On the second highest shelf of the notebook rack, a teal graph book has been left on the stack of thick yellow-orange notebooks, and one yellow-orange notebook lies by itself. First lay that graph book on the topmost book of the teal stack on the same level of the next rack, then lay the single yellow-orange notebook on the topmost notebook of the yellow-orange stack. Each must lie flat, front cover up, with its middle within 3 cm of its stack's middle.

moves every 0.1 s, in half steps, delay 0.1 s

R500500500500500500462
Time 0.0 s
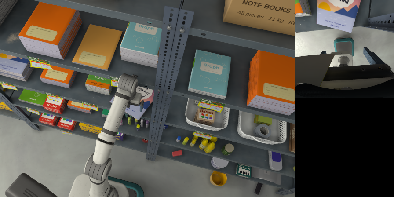C563 R486787383500600501597500474110e455774308

R497486493507506500500
R494466484517518500500
R490444476526534501500
R488428475534546504500
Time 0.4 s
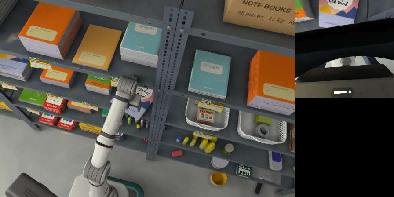C563 R485783381501600508594502466089e454773305

R488416479539552508500
R489404480542554513500
R495394487545550517500
R500386493548544519500
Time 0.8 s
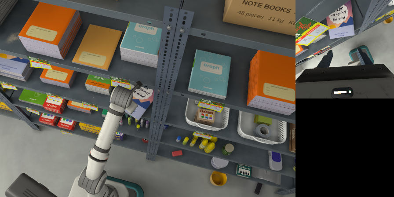C563 R483765376502593535575522438072e451772295

R506384502551538518500
R509386511552538520500
R510400524552540524500
R511414532551542528500
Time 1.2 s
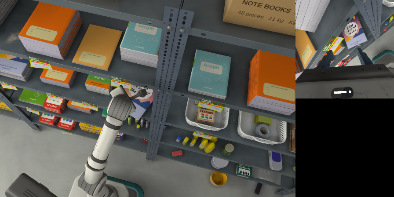C563 R484741377505575565550555433072e451772293

R512426535550542530500
R515432538549540534500
R515438538545534534500
R516444533541528531500
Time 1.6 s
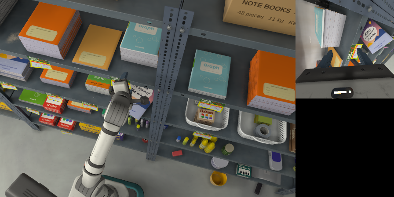C563 R487726384513551585516584448072e449772290

R513454526536520525500
R511464520528514520500
R510476514518508513500
R505488506508504506500
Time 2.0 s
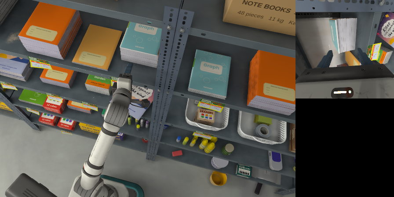C563 R489717389518533593495595468072e448772288

hold
hold
R501502506
R507508522500502500500
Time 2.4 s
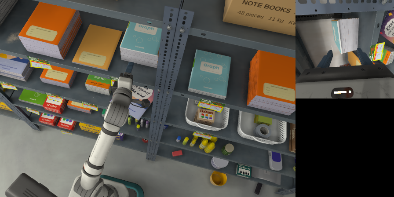C563 R490716389518531593494595470072e448772288

R512512542500504500500
R516520560500506500500
R520524573500506500500
R520526575501506498500
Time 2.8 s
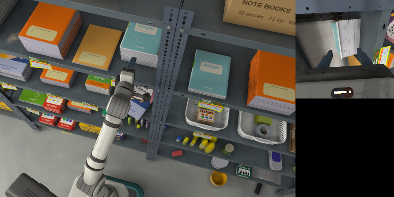C563 R493719399521531593493595470072e450772292

R519524577501506498500
R517520570
R515514562
R512510550502502501500
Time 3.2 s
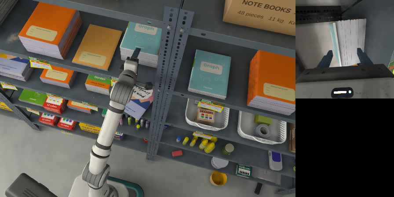C563 R497724414524531592492595470072e454773301

R508508537
R505504518
hold
hold
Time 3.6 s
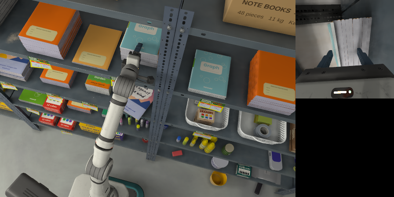C563 R499726421525530592492595471072e457774308

hold
R500510500
R498520499
R497516493
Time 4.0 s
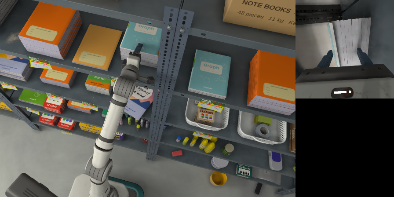C563 R499727421525530592492595471072e456774307

R496510488
R495508482
R494508477497500500500
R496508478
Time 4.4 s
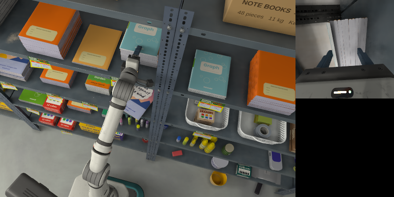C563 R497727418525529592492596472073e454773302

R498506486497500500500
R501496496507500497500
R502484504518500495500
R503474507526500494500
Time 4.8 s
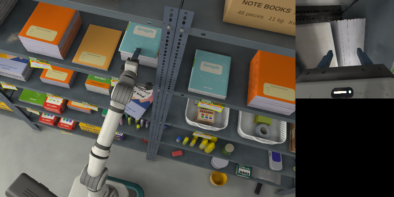C563 R497727416525525594494597476072e452772298

R501470508526500494500
R501470508527500492500
R501472508526500494500
R502482504517500497500
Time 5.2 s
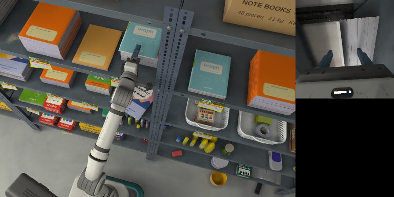C563 R497721417526505596499600495072e450772293

hold
R500498500501500498500
R500500500
hold
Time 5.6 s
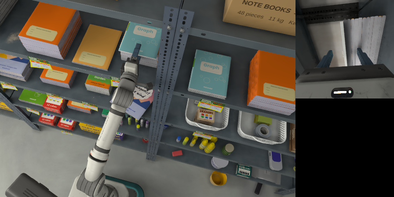C563 R498719418526500597500600500072e450772292

R500500500500500500460
R500500500500500500460
R500500500500500500460
hold
R500500500500500500460
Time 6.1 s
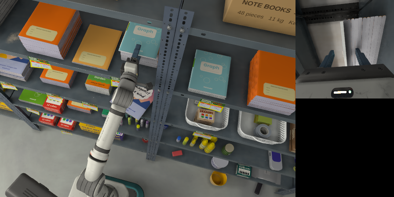C563 R498719418526500597500600500058e449772292

R500500500500500500460
R500500500500500500460
R500500500500500500465
hold
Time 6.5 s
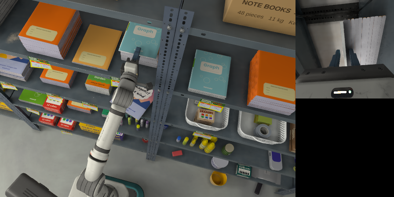C563 R498719418526500597500600500022e449772292

hold
hold
hold
R498498499
R489488492502496501500
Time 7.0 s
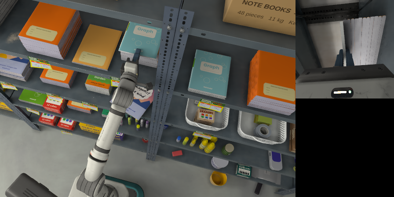C563 R498719418526500597500600500007e449772292

R477476481503490500500
R462470456503482500500
R454474433500478500500
R460476411500478500500
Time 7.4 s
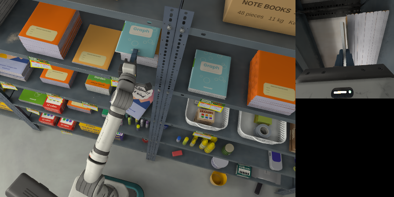C563 R493716414519500598500600500007e448772290

R472478397500480500500
R488482392502484501500
R498484388502490501500
R502486389503494500500
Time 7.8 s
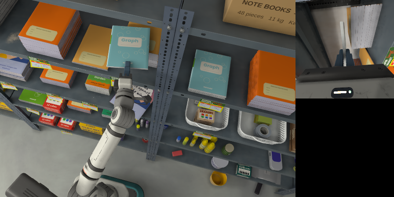C563 R487712394504500600500600500007e441772280

R502488389501496498500
R500494388500498500500
R499498390500498500500
R499502394502498501500
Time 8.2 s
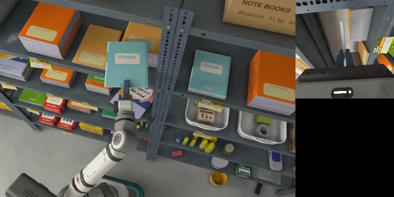C563 R486710371500500600500600500007e429774276

R502506399500496503500
R510510402499496502500
R522512403499496502500
R541512404500500500500
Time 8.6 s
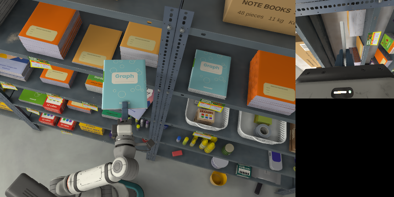C563 R485711349497501600500600499007e421775286

R559510409502504501500
R584506429502508501500
R605502451502512501500
R617504472503516502500
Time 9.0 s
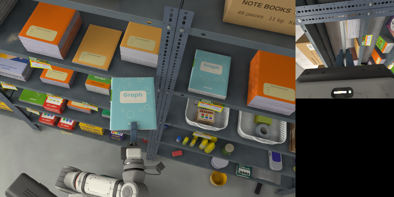C563 R495713331499501600501600499007e430774293

R620506482503516502500
R616508484504516501500
R619512481504516501500
R613516482506514499500
